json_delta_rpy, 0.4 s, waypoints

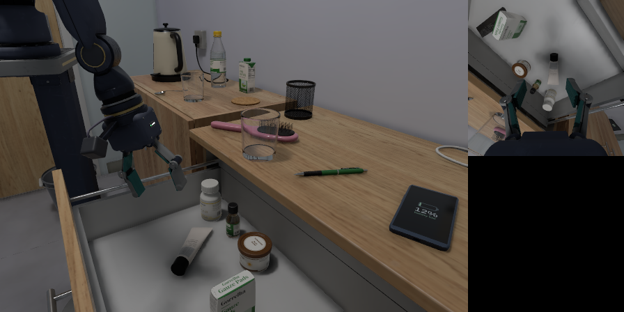R 428 257 802, 8 26 -96, -41 -87 -27, 72. Camera 896 277 1069, -88 22 -42, 24 97 0

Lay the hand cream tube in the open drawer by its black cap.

{"arm": {"position": {"x": 0.1, "y": -0.1, "z": 5.3}, "rotation": {"roll": 0.0, "pitch": 0.2, "yaw": 0.0}, "grip": 1.00}}
